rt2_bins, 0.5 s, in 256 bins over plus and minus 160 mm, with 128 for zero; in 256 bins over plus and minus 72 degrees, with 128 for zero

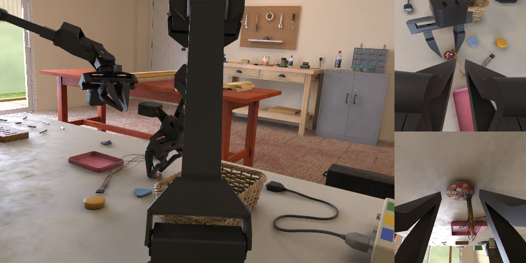R 393 -83 19, -9 47 -88, -98 -22 -1, 47. L 382 29 155, -16 -76 -63, -98 18 3, 11. Camera -191 -655 317, 77 59 -23, 62 -78 6

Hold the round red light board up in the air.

0 127 128 125 129 128 128 115 128 128 128 128 128 128 210
